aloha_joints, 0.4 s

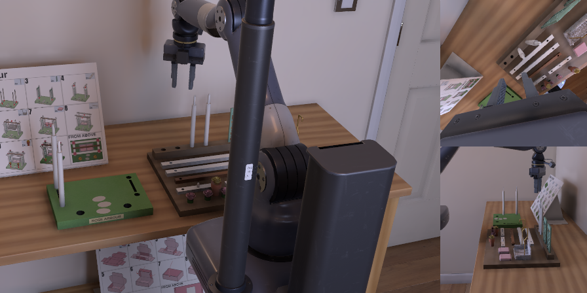R joints -2 53 45 0 81 28, 663 24 260, 0 1 -100, -45 -90 -1, 36. Torso joints 567. Base. Camera -956 584 1021, 80 -34 -49, -35 -93 8
[-0.036, 0.931, 0.790, 0.008, 1.421, 0.496, 0.33, 0.567, 0.000, 0.000, 0.000]

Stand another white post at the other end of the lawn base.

[0.033, 0.976, 0.756, 0.006, 1.409, 0.481, 0.33, 0.567, 0.000, 0.000, 0.000]
